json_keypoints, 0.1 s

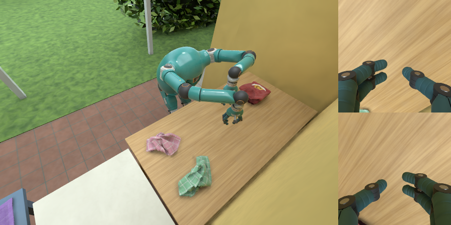R 651 -126 972, -1 15 -99, -69 -72 -10, 24, tips 0 -21 146, 12 20 146, -12 20 146. L 522 -13 970, 14 0 -99, 67 73 10, 24, tips 0 21 146, 12 -20 147, -12 -20 147. Base. Camera 915 -798 1763, -52 38 -76, 57 82 2
{"right": {"points": [651.8, -143.5, 1091.0, 666.2, -110.3, 974.5, 635.9, -141.7, 970.0], "thumb": [0.0, -21.1, 145.6], "index": [11.5, 19.9, 146.4], "middle": [-11.5, 19.8, 146.3]}, "left": {"points": [504.9, -12.5, 1088.7, 536.7, 3.4, 972.1, 507.3, -28.5, 967.8], "thumb": [0.0, 20.9, 145.5], "index": [11.5, -19.8, 146.6], "middle": [-11.5, -19.7, 146.8]}, "base": [0.0, 0.0, 0.000]}

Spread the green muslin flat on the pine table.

{"right": {"points": [652.0, -144.6, 1090.9, 666.4, -111.4, 974.4, 636.0, -142.7, 969.9], "thumb": [0.0, -20.9, 145.6], "index": [11.5, 20.2, 147.0], "middle": [-11.5, 20.1, 146.4]}, "left": {"points": [504.9, -13.5, 1088.7, 536.8, 2.6, 972.1, 507.2, -29.5, 967.8], "thumb": [0.0, 20.9, 145.6], "index": [11.5, -20.6, 147.2], "middle": [-11.5, -19.6, 146.9]}, "base": [1.8, -14.7, -0.002]}
